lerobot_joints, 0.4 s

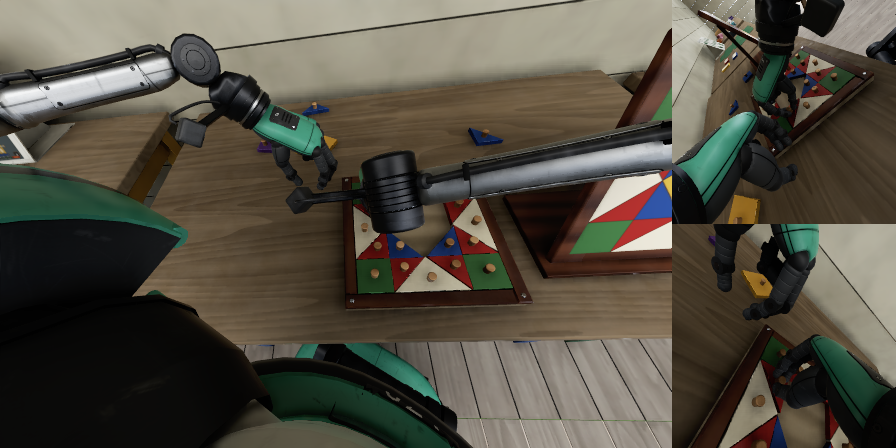R joints 119 6 -110 118 52 -68 96, 398 133 45, 10 -2 -100, 88 47 8, 5, tips 15 34 125, 24 53 125, 6 55 125, -10 42 57, -22 41 52. L joints 72 100 -61 132 117 -56 -42, 373 254 92, 0 0 -100, -39 92 0, 28, tips 15 -25 124, 24 -68 125, 7 -68 125, -10 -40 66, -22 -39 59. Torso joints 174. Base. Head 30 48. Camera 158 39 402, 41 33 -85, 48 -87 -11
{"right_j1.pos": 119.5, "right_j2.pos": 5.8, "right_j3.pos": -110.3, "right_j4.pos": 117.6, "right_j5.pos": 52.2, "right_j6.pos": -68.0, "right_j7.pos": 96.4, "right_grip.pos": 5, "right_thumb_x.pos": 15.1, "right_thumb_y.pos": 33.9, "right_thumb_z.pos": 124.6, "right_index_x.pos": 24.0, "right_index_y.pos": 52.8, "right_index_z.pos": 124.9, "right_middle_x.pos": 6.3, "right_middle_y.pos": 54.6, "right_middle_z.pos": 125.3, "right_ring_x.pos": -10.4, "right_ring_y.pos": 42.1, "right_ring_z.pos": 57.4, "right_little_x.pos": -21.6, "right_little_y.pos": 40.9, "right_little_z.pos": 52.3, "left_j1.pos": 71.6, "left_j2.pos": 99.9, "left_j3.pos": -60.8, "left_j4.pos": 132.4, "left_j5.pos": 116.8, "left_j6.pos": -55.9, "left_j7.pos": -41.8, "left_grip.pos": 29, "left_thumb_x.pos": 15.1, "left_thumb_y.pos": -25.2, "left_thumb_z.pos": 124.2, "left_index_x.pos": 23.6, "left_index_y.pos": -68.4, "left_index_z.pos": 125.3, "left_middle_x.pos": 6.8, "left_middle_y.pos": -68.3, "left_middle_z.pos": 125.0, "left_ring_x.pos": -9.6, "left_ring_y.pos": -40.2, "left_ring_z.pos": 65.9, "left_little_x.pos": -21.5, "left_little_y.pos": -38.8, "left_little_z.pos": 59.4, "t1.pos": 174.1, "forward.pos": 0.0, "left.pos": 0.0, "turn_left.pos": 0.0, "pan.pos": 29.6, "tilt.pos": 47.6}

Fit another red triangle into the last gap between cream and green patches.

{"right_j1.pos": 119.7, "right_j2.pos": 4.6, "right_j3.pos": -110.9, "right_j4.pos": 116.6, "right_j5.pos": 52.2, "right_j6.pos": -67.5, "right_j7.pos": 96.9, "right_grip.pos": 0, "right_thumb_x.pos": 14.5, "right_thumb_y.pos": 39.8, "right_thumb_z.pos": 122.0, "right_index_x.pos": 23.7, "right_index_y.pos": 51.6, "right_index_z.pos": 124.5, "right_middle_x.pos": 6.0, "right_middle_y.pos": 49.6, "right_middle_z.pos": 122.8, "right_ring_x.pos": -10.6, "right_ring_y.pos": 42.3, "right_ring_z.pos": 57.1, "right_little_x.pos": -21.2, "right_little_y.pos": 40.9, "right_little_z.pos": 52.3, "left_j1.pos": 73.0, "left_j2.pos": 99.8, "left_j3.pos": -61.8, "left_j4.pos": 132.3, "left_j5.pos": 116.9, "left_j6.pos": -56.3, "left_j7.pos": -41.8, "left_grip.pos": 30, "left_thumb_x.pos": 15.4, "left_thumb_y.pos": -25.2, "left_thumb_z.pos": 124.1, "left_index_x.pos": 23.6, "left_index_y.pos": -68.4, "left_index_z.pos": 125.3, "left_middle_x.pos": 6.8, "left_middle_y.pos": -68.2, "left_middle_z.pos": 125.0, "left_ring_x.pos": -9.7, "left_ring_y.pos": -40.2, "left_ring_z.pos": 65.9, "left_little_x.pos": -21.4, "left_little_y.pos": -38.7, "left_little_z.pos": 59.3, "t1.pos": 172.5, "forward.pos": 0.0, "left.pos": 0.0, "turn_left.pos": 0.0, "pan.pos": 29.6, "tilt.pos": 47.6}
